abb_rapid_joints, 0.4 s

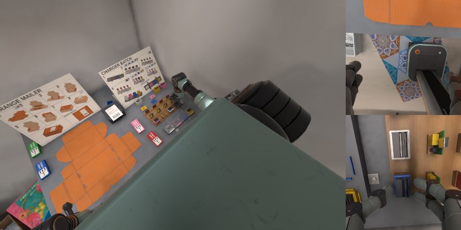R joints 13 27 68 27 -81 -10, 476 -452 53, 4 0 -100, 100 0 4, 31, tips 0 -24 146, 12 24 147, -12 24 147. L joints -30 15 134 13 -102 100, 251 269 141, 0 0 -100, 0 -100 0, 126, tips 0 75 145, 12 -74 147, -12 -74 147. Torso joints 869. Base. Camera 99 -47 816, 36 -35 -87, -69 -72 0
T_ROB_R: MoveAbsJ [13.0,27.5,68.1,27.3,-81.5,-10.1], vmax, fine, tool0;
T_ROB_R: g_MoveTo 30.9;
T_ROB_R: Set_thumb [0.0,-24.1,145.9];
T_ROB_R: Set_index [11.5,23.9,146.6];
T_ROB_R: Set_middle [-11.5,23.9,146.6];
T_ROB_L: MoveAbsJ [-30.3,14.6,133.5,12.9,-102.1,100.2], vmax, fine, tool0;
T_ROB_L: g_MoveTo 126.1;
T_ROB_L: Set_thumb [0.0,75.1,145.4];
T_ROB_L: Set_index [11.5,-74.1,146.5];
T_ROB_L: Set_middle [-11.5,-74.1,146.5];
Set_torso [869.3];
Set_base [0.0,0.0,0.0];

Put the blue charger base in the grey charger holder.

T_ROB_R: MoveAbsJ [13.4,26.9,66.4,26.8,-80.2,-10.2], vmax, fine, tool0;
T_ROB_R: g_MoveTo 4.6;
T_ROB_R: Set_thumb [0.0,-14.6,143.9];
T_ROB_R: Set_index [11.5,15.5,145.7];
T_ROB_R: Set_middle [-11.5,15.5,145.6];
T_ROB_L: MoveAbsJ [-30.3,14.6,133.5,12.8,-102.2,100.2], vmax, fine, tool0;
Set_base [0.0,0.1,0.0];
